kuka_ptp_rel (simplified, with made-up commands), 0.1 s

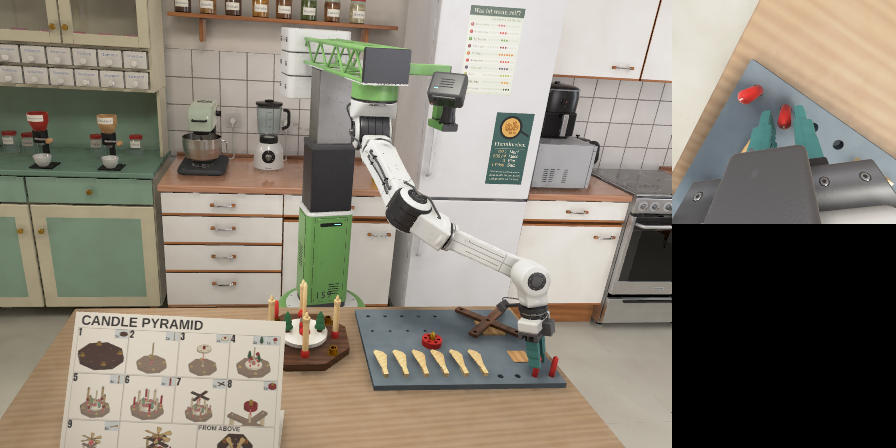R joints 9 71 -108 74 64 -56 44, 921 269 63, 22 14 -96, 54 -84 0, 24. Torso joints 529. Base. Camera 1811 -602 834, -88 30 -36, 30 95 6

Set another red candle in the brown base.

GRIP(1.9)
